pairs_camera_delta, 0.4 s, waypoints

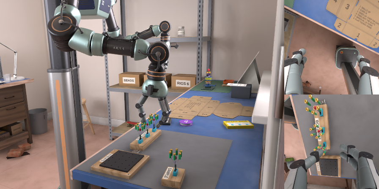R 32 89 885, -9 96 28, 89 20 -41, 42, tips 0 -30 147, 12 29 147, -12 29 147. L 147 -184 1606, 3 97 22, -7 22 -97, 126, tips 0 75 145, 12 -74 147, -12 -74 147. Base. Camera 389, -3 -97 -22

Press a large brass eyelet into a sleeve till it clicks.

R: position x=+3 y=+18 z=+2 rotation rx=-0.2 ry=+0.0 rz=-0.1 grip=+1 thumb thumb_x=+0 thumb_y=+0 thumb_z=-1 index index_x=+0 index_y=+0 index_z=+0 middle middle_x=+0 middle_y=+0 middle_z=+0 | L: position x=+0 y=+0 z=+1 rotation rx=-0.1 ry=+0.0 rz=+0.0 | base forward=+0 left=+0 turn_left=+0.0
